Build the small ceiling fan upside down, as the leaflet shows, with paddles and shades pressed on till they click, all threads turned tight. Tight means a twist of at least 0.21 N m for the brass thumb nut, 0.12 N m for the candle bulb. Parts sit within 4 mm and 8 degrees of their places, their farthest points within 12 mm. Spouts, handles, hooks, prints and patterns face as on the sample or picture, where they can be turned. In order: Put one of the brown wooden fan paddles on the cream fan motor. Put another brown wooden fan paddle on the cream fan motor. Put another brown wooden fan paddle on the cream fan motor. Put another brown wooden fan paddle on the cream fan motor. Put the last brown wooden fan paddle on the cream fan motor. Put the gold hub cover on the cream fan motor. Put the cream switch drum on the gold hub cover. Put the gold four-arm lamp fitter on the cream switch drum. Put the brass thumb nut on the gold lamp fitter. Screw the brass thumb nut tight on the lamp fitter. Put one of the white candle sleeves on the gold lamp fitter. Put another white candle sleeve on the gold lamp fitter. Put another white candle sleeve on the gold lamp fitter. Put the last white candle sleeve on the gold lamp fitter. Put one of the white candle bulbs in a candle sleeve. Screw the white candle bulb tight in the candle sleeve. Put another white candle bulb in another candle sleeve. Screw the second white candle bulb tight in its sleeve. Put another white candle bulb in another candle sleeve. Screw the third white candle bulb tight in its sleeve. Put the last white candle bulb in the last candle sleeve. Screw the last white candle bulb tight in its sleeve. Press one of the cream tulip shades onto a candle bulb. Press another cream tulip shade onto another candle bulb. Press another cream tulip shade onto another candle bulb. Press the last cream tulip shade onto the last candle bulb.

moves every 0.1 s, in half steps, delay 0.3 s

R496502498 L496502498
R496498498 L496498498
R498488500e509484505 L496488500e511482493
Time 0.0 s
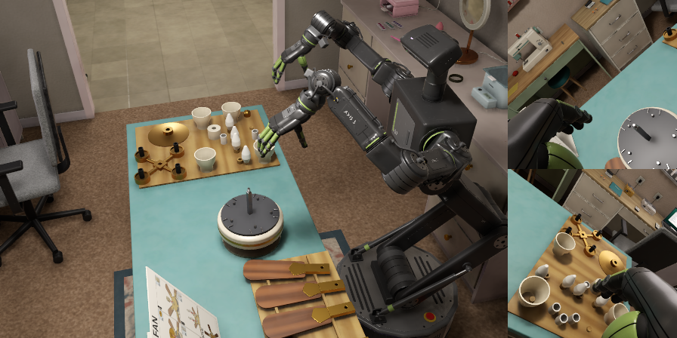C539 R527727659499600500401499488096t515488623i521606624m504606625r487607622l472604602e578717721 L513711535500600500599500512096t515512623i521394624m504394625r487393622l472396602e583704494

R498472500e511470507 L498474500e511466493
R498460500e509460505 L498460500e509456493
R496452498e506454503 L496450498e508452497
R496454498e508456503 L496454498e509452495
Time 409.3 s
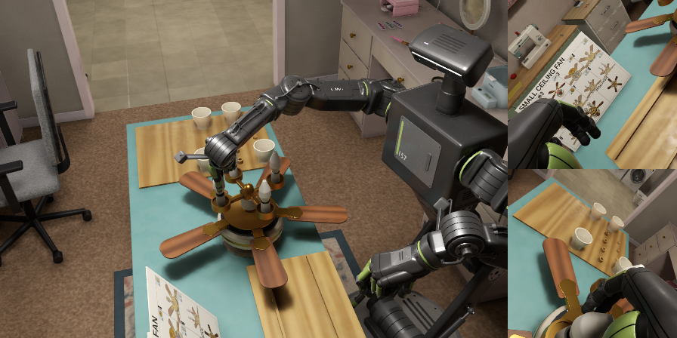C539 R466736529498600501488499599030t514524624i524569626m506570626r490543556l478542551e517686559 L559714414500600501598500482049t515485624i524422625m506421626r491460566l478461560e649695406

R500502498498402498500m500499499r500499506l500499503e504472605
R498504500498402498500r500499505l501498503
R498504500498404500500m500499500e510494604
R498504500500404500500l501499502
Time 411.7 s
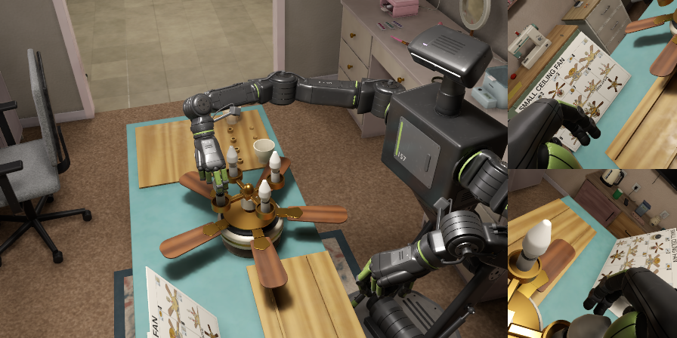C539 R467735528501600499530499405042t515518624i524575626m506575625r490540566l479539560e512700593 L560713414500600501598500482049t515485624i524422625m506421626r491460566l478461560e649695406

R494504501500504502500t500505500i500494500m500495500
R494504503502508502500
Ri500494500m500495500
R494502501500504500500t500504500i500494500m500495500
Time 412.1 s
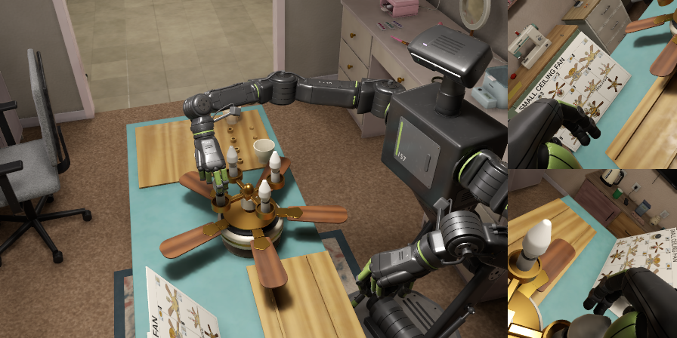C539 R467735528501600499530499405042t515518624i524575626m506575625r490540566l479539560e512700593 L560714414500600501598500482049t515485624i524422625m506421626r491460566l478461560e649695406

Ri500494500m500495500
Rt500499500i500493500m500495500
R494504499500504500500t501503499i499496499m500498499
R494504501500506500500t501513498i499493498m500495498r500500498l500501498
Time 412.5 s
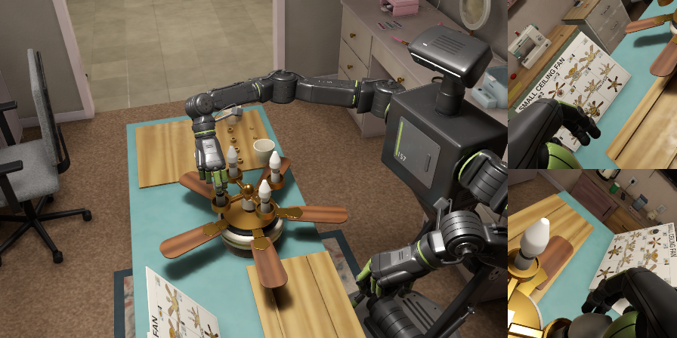C539 R467735529500600500526500403030t515523624i524568626m506569625r490540566l479539560e512700596 L559714414500600501598500482049t515485624i524422625m506421626r491460566l478461560e649695406

R494504503500514500500t502522495i498491497m500493497r500500497l501500497
R494504501500528500500t503523493i498489496m499491496r500500497l501500497
R494504501500554500500t503523493i498487496m499489496r500500497l501501497
R492504499500580500500r500500497l501500498
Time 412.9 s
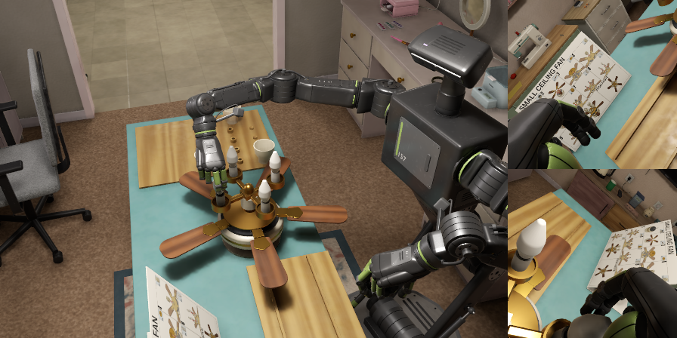C539 R467735528499600500524500403028t514523624i524565626m506566625r490540565l479539559e512700597 L560714414500600501598500482049t515485624i524422625m506421626r491460566l478461560e649695406

R494502501498590500500r500500497l500500498
R494504501498590500500r500500497l500500498e524466557
R494504499498588498500
R494504499500586498500r500501498l500501498
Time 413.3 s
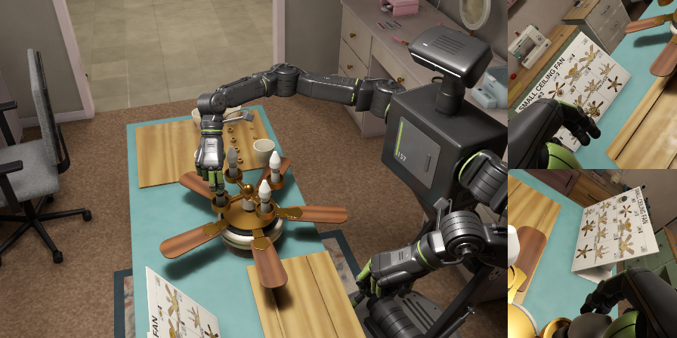C539 R467735529499600501476500403025t515525624i525565626m506565625r490540561l479540555e515699609 L560713414500600501598500482049t515485624i524422625m506421626r491460566l478461560e649695406

R494504501500588500500
R494504501500594500500e495486477
R494504501500602500500r499501499l500501499
R494504501500608500500
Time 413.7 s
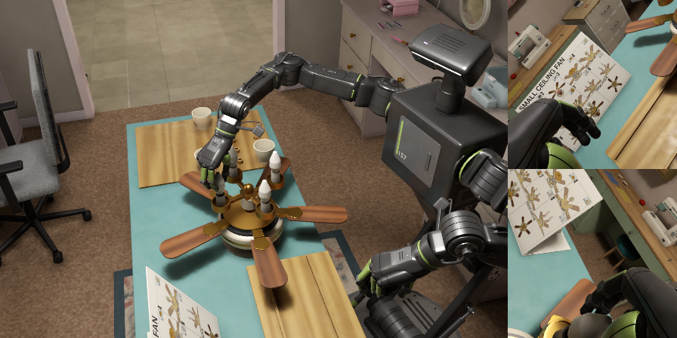C539 R467735529500600500422500437025t514525624i525565626m506565625r491540558l479540553e517692611 L560714414500600501598500482049t515485624i524422625m506421626r491460566l478461560e649695406

R494504501500610500500e489468422
R494504501500610500500r500501499
R494504501500610500500e494482407
R496504502500610498500e501480401
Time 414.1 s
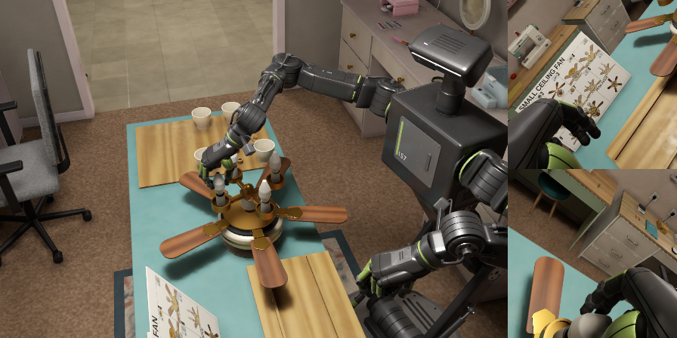C539 R467736529500600499400500508025t514525624i525565626m506565625r490541557l478541552e514689597 L560714414500600501598500482049t515485624i524422625m506421626r491460566l478461560e649695406

R496504502502610498500e513468399
R496504502502608498500e522468398
R494504499500604500500
R494502499500578500500e514510433
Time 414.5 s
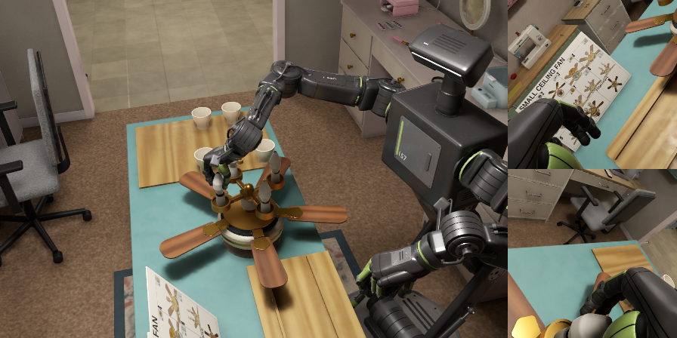C539 R467736529499600499430500571025t514524624i524564626m506565625r490542556l478541551e513687581 L560714414500600501598500482049t515485624i524422625m506421626r491460566l478461560e649695406

R494502499500536500500
hold
hold
hold
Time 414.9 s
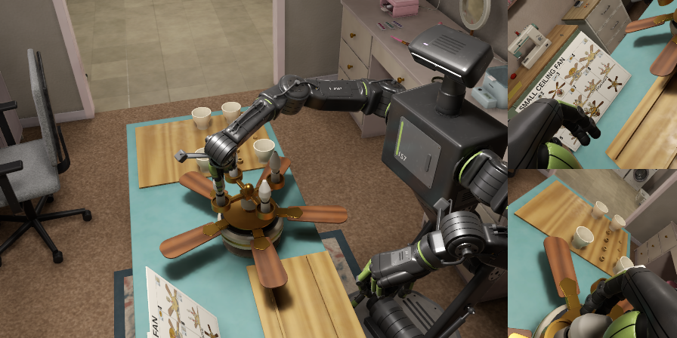C539 R467736529499600500497500600025t514524624i524564626m506565625r490542556l478541551e517687558 L559713414500600501598500482049t515485624i524422625m506421626r491460566l478461560e649695406

R492502499500496498500t502512497i499494498m500495498
R492502499500492498500t499500500i500499500m500499500
R494504499500488500500t500498500i500502500m500502500
R494504499500478500500t500496500i500504500m500504500
